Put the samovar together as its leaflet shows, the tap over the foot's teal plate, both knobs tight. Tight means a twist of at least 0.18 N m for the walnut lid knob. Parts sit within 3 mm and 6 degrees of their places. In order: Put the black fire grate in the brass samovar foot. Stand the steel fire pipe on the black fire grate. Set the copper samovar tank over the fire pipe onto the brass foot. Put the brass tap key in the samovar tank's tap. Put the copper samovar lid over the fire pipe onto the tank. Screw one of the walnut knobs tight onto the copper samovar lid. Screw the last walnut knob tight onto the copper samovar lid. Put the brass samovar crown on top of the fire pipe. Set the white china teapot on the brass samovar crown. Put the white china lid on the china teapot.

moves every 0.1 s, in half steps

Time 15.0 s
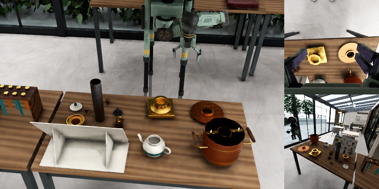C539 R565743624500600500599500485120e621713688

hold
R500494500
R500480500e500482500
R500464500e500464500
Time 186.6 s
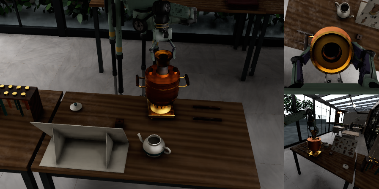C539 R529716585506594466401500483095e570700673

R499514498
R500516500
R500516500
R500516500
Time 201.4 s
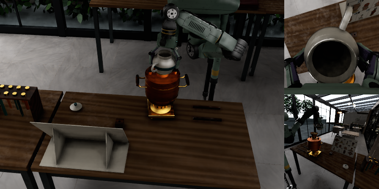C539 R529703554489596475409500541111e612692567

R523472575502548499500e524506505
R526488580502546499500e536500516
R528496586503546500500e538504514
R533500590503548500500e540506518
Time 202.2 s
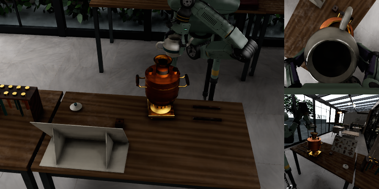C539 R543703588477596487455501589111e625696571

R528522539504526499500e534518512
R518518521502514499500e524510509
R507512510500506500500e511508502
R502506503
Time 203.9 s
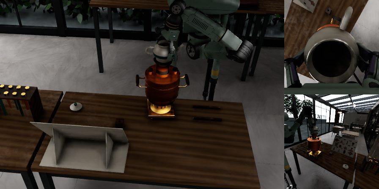C539 R529711586477597491464500593111e619695568

R494514499
R500514500
R502512499
R502508499
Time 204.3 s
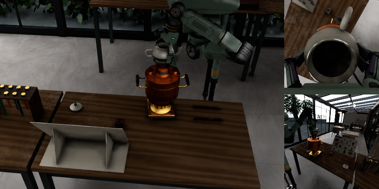C539 R529714586476597491464500593111e619696567

R500504500
hold
hold
R500502500500500500514
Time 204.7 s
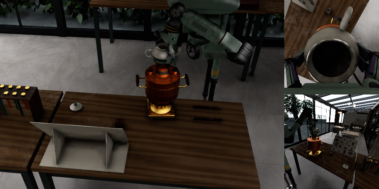C539 R529714586476597491464500593111e620697567

hold
hold
hold
R500498500
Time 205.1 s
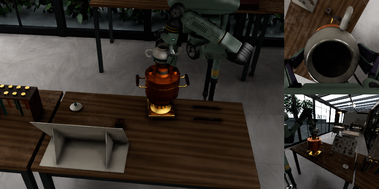C539 R529714586476597491464500593120e620697567

R500492500
R500486500
R501474502
R500462500e494478509
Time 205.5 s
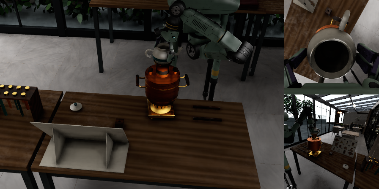C539 R529710586476597491464500593120e619696567

R500450500e491472512
R500444500e487470512
R500442500e484470512
R500444500e485470513
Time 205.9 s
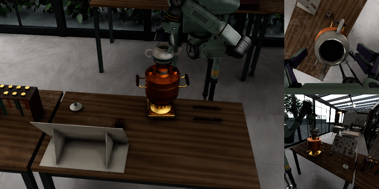C539 R529698585476597491464500593120e616690570

R498450501e487472512
R498458501
R500468500
R500482500
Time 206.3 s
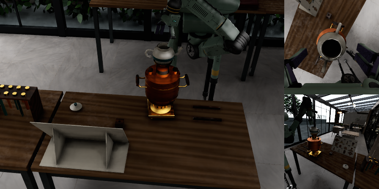C539 R529690586476597491464500593120e613685572

R500492500
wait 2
R500500500
B496496500
B490490500
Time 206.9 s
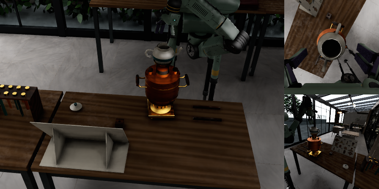C539 R529689586476597491464500593120e613684572

B483483500
B476477500
B471471501
B466466501
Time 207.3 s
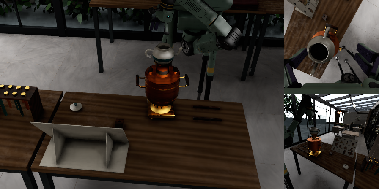C539 R520689596476597491464500593120e605684583

B462463501
B459461500
B458459500
B459459500
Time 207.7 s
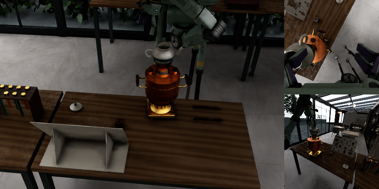C539 R506689615476597491464500593120e590684601

B460461501
B462463501
B466467501
B471471500
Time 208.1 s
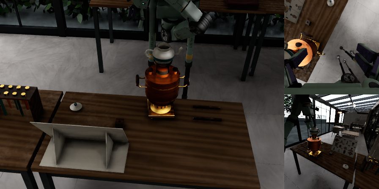C539 R493689631477597491464500593120e576684619

B476476500
B483483500
B489490500
hold
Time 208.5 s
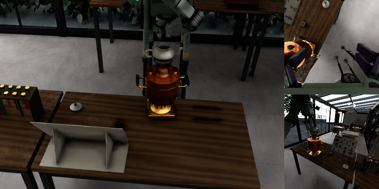C539 R485689641477597491463500593120e569684628

hold
hold
hold
hold
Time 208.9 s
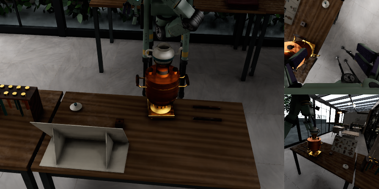C539 R485689641476597491463500593120e569684628

hold
hold
R490502493500496500460
R475506486500492500460
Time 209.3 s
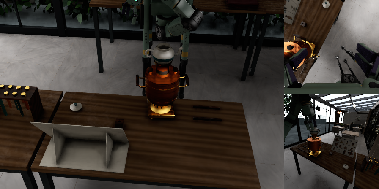C539 R483690641477597490462500592118e569684628

R457510475500484500460
R441514464498478501460e458492491
R424518454498474501460e441496484
R411522449498470501460e431492486
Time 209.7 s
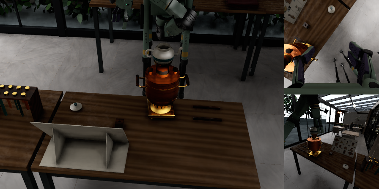C539 R472692634478597487449500586090e560682626

R405522445498466501460e422494488
R405522445497464502460e416502487
R405522445498466504468e412508488
R404524444498466504500e412508492
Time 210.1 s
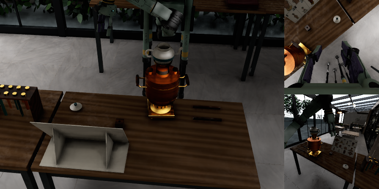C539 R449698621482597481428500569049e541682624

R407524444497466502500e409510497
R408526446497466502500e401524493
R415536451497466502500e410530496
R425550456497466502500e426526500
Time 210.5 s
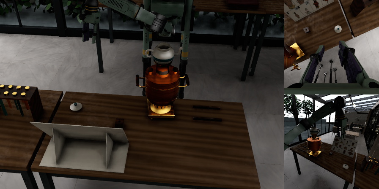C539 R433703612487596477414500552040e521686623

R438568463497466502500e447526499
R452582471497466502500e462530493
R459596475497466502500e472536488
R465604479497466502500e473540487
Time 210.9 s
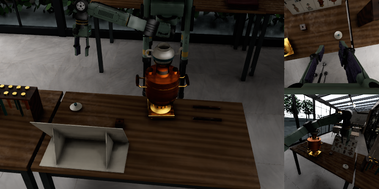C539 R421723604493596473403500526040e511692623

R467606482498466501500e472544488
R469604481498466501500e468544491
R469604481498466501500e465546493
R470602482498468501500e463548497
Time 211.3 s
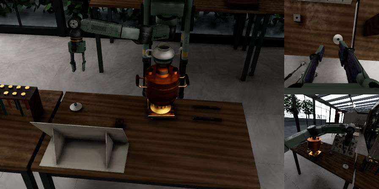C539 R414745600500596471400500500040e504702621

R470604482498468501500e458550501
R469602481498468501500e456548505
R467604482498466501500e451546511
R470598482498468501500e453546514
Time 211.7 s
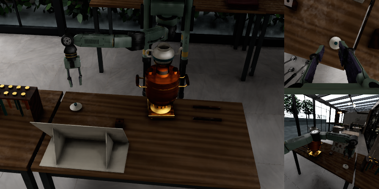C539 R407767596508595471403500476040e494712622

R474590485498472501500e455546516
R476576488498476501500
R483556490498482501500
R488534494498488501500
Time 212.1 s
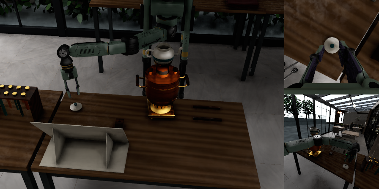C539 R403781594512595472408500461040e485721626

R495516496
hold
hold
hold
hold
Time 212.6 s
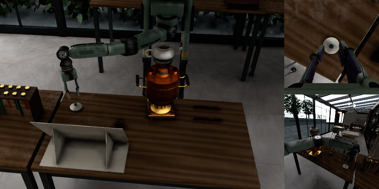C539 R403783594512595472409500459040e484723627

hold
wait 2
R502506499
R502516499
R502530499
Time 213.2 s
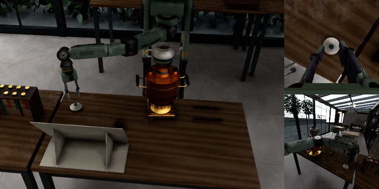C539 R403785594512595472409500459040e484724626

R501540502
R501544502
R500544500
R500538500
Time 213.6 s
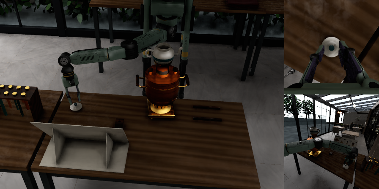C539 R403795593512595472409500459040e484729626

R500528500
R500518500
R500510500e496500501
R500504500e498494501
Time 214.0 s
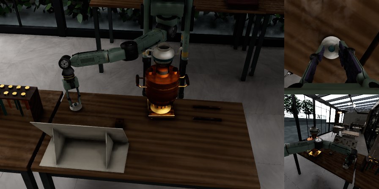C539 R403798594512595472409500459040e484731626

hold
hold
hold
R500500500500500500469
hold
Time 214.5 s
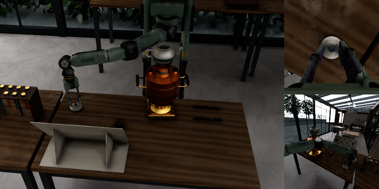C539 R403798594512595472409500459040e484730626

hold
hold
hold
hold
